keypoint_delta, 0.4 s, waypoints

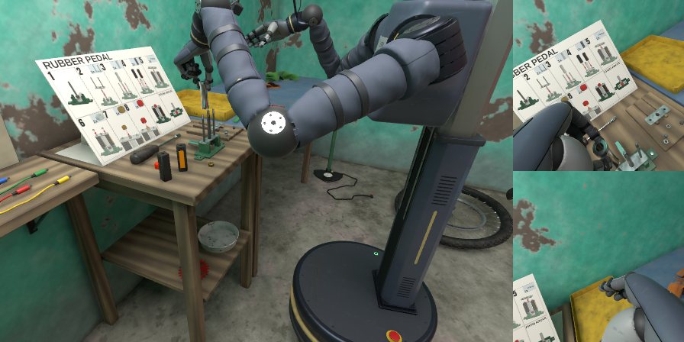R -6 101 1181, -74 57 -36, -48 -7 88, 96, tips 15 -12 123, 21 106 124, 4 106 125, -13 107 122, -28 104 102. L -141 181 815, 15 97 21, 83 -1 -55, 7, tips 15 -30 124, 15 -61 126, 7 -45 63, -10 -42 56, -22 -41 51. Base. Camera 1190, 1 48 88, 100 -3 0

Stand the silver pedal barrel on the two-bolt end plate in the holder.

R500500500500500500500500500 L503508527497499502512499496t501492498i501509498m500500500r500500500l500500500 B500500500
